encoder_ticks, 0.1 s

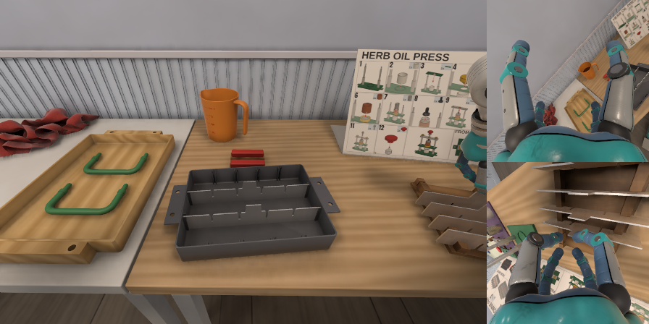R joints 29 87 -66 108 64 -82 26, 254 -577 95, -28 -42 -87, 93 11 -35, 24, tips 0 -19 123, 19 0 123, 0 19 123, -19 0 123. L joints 64 63 -15 135 -108 68 -39, 419 135 588, 69 -67 -29, -65 -74 16, 126, tips 0 73 123, 73 0 123, 0 -73 123, -73 0 123. Torso joints 557. Base. Head -20 38. Camera 157 -29 364, 74 -27 -62, -34 -94 0
2378,3040,1297,3273,2775,1118,2341,24,0,-19,123,19,0,123,0,19,123,-19,0,123,2772,2762,1880,3583,814,2818,1601,126,0,73,123,73,0,123,0,-73,123,-73,0,123,557,0,0,2048,1820,2481

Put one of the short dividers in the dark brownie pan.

2367,3009,1289,3245,2757,1128,2350,24,0,-19,123,19,0,123,0,19,123,-19,0,123,2772,2762,1880,3583,813,2818,1601,126,0,73,123,73,0,123,0,-73,123,-73,0,123,557,0,0,2048,1821,2481
